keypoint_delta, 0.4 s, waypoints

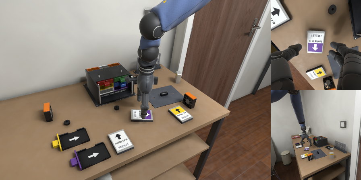R 56 520 637, -1 100 2, -1 -2 100, 91, tips 0 -58 177, 15 56 178, -15 56 178. Base. Camera 1388, 2 56 83, 100 -4 0

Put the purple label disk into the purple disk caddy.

R498539500500499515499500484t500509500i500492500m500491500 B500500500
